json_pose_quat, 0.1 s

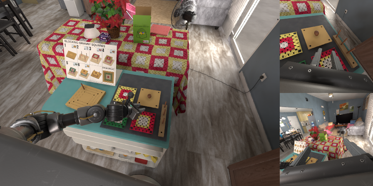R 466 -424 1402, 86 50 -7, 51 -86 6, 110. L 517 127 927, 65 -40 -64, -53 -85 0, 31. Base. Camera 123 20 1584, 59 17 -79, 27 -96 0
{"right": {"position": [0.466, -0.424, 1.402], "rotation": [0.158, -0.700, -0.213, -0.663], "gripper": 0.110}, "left": {"position": [0.517, 0.127, 0.927], "rotation": [0.113, 0.872, -0.248, 0.407], "gripper": 0.031}, "base": [0.000, 0.000, 0.000]}

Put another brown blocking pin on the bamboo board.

{"left": {"position": [0.503, 0.069, 0.921], "rotation": [0.136, 0.859, -0.293, 0.397]}}
